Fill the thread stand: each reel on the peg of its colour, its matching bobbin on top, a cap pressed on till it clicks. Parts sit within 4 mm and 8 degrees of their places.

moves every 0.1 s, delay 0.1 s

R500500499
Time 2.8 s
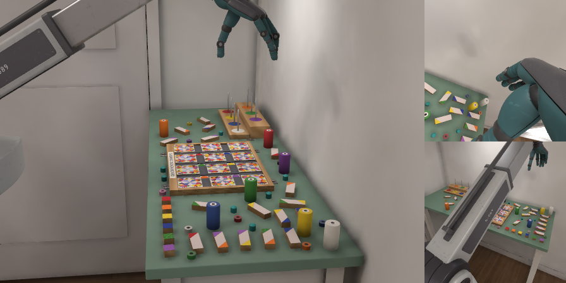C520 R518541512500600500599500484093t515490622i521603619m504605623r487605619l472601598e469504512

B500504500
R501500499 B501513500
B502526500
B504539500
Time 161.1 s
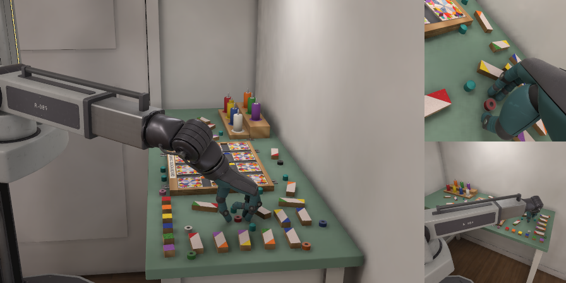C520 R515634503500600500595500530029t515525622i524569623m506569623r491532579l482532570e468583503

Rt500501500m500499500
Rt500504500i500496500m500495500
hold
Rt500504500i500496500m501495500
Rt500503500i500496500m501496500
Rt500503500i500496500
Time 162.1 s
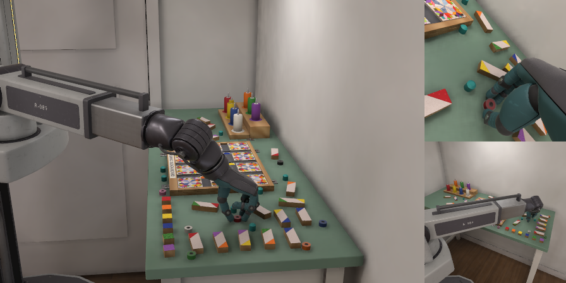C520 R515634503500600500595500530016t515531622i524563623m507562623r491532579l482532570e468583503

Rt501509497l502499496
Ri499495499m500495499r500499496l502499496
Rt500507498i499494499r500499496l502500496
Rr500499496l501499496
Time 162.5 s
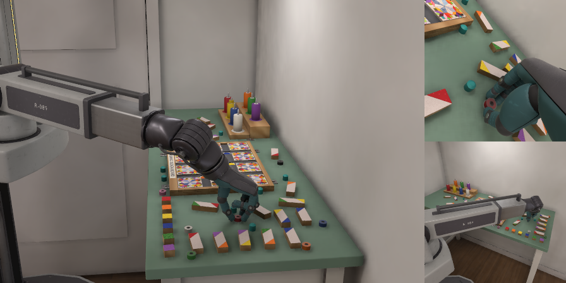C520 R515634503500600500595500530012t516534621i524562623m506560622r491531575l483531566e468583503

Ri499495499r500499496l501499496
R500499500t500506499i499498500m500498499r500499496l500499496
R501491500t500504499r500499496l500500498
R501482502t499503499i500499500m500499500r500499496l500501500
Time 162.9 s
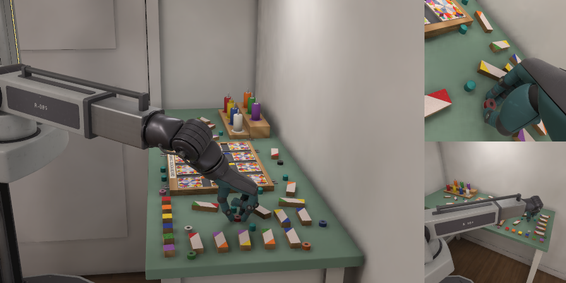C520 R515633503500600500595500530013t515533622i523561623m506560623r492529570l484530560e468581504

R501474513t499502499m500500499r500500497l500501502
R500472527t499501499i501500500m500501500r500501500l500501504
R500476540t500501500r500501502l500501505
R501483547t500503499i499499500m500499500r500501502l500501505
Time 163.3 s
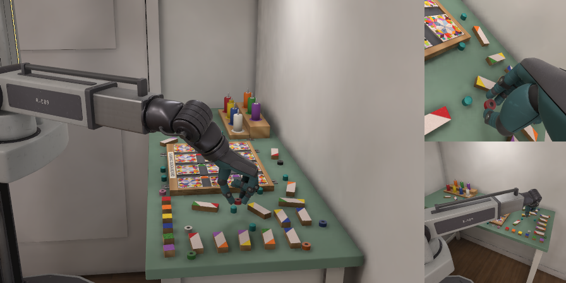C520 R515623509500600500595500530014t514532621i524561623m506561622r492529569l483531560e468574509

R501489551t501507498i499497499m500496499r500500499l500500502
R501493552r500499496l500500498
R501494553t501507498i499495499m500495498l501500497
R501495553t501509498i499495499m500495498r500499496l501500497
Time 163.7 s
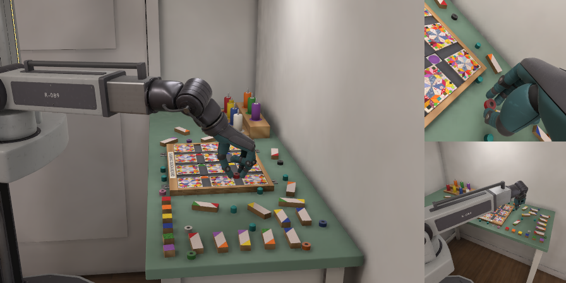C520 R515617531500600499595501530013t514533621i524561622m506560623r492530571l483531563e466569528

R501495552r500499496l501500497
R501495552t501509497r500500496
R501495553t501507498i499496499m500496499r500500496l500500498
R501495552t500504498i499497499m500497499l501500500
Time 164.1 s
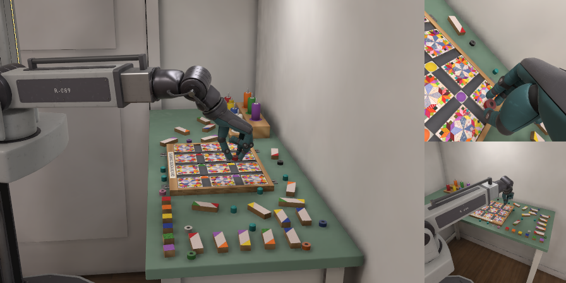C520 R515615555500600499595501530012t515533622i524561623m506560623r492528567l483531558e465567548

R501495553t500503499i499498499m500498499r500501500l501500502
R500495552t500502500i500498500r499501502l501500504
R500495552t501506498i500497499m500497499r499501503l500500505
R501495552t501509497i499495499m500496499r499500500l500500502
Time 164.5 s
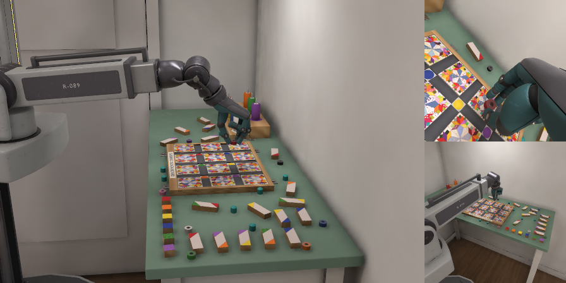C520 R515612582500600499596501530014t514532622i524561622m506560622r492529567l483531559e465565572

R501495552t501510497r500500496l501500499
R501495552t501508497l501500497
R501494552
R501494552t500507498i499496499r500500497
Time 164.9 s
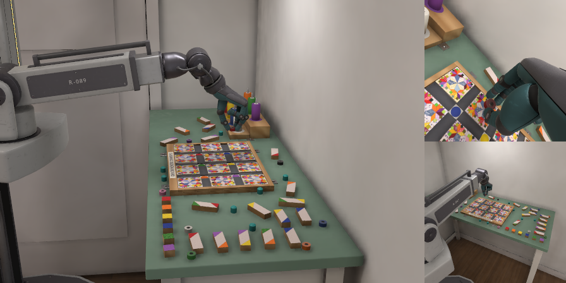C520 R515610606500600499596501530012t515533621i524561623m506560623r492529566l483531558e466563592

R501495553t500506498
R501495552
R501495552l501500501
R501495551r499500499l501500502
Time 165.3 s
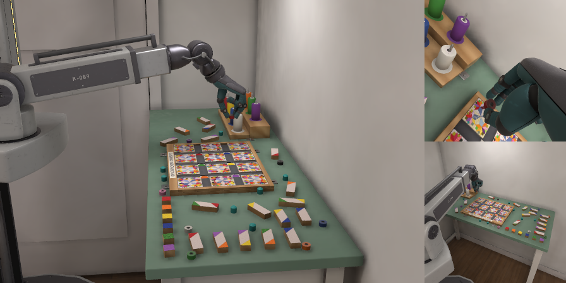C520 R515608630500600499596501530013t515533621i523561622m506560623r492529565l483531557e467561612

R500495552
R500494552
R501494551
R501495552
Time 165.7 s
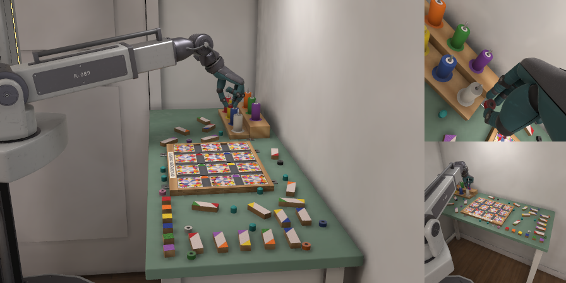C520 R515605653499600499596501530013t515533621i523561622m506560623r492529565l483530558e469558632

R501495552
R501494551
R501494552
R501495552
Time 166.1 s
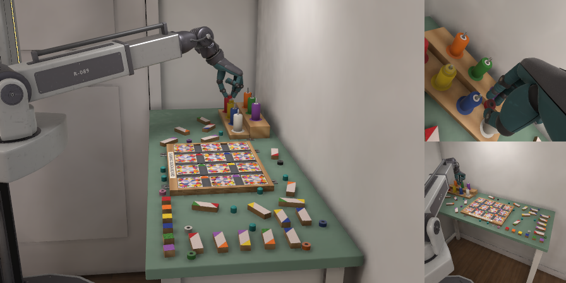C520 R515603677499600499596501530013t515533621i523561622m506560623r492529565l483530558e470556653

R501495552
R501496552
R501499551
R501503549
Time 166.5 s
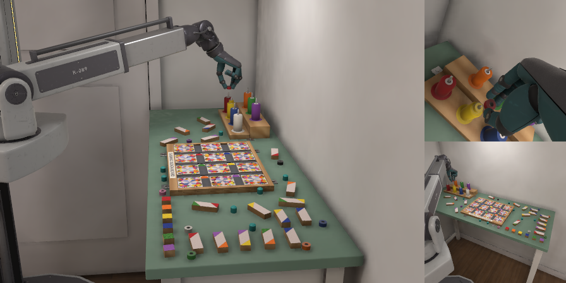C520 R515601701499600499596501530013t515533621i523561622m506560623r492529565l483530558e472555675

R501509537
R501513523
R500509510
R500503502
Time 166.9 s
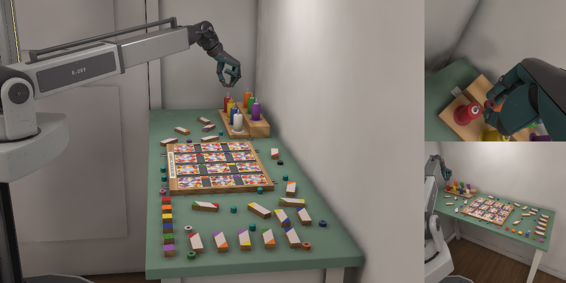C520 R515605715499600500595501530013t515533621i523561622m506560623r492529565l483530558e473558685

hold
hold
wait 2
R501499498
R502499497
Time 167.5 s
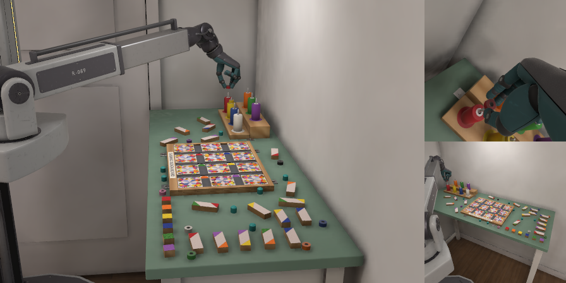C520 R515606716499600500595500530013t515533621i523561622m506560623r492529565l483530558e473559686

hold
R501499499
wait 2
R500503498
R500507498500500499500
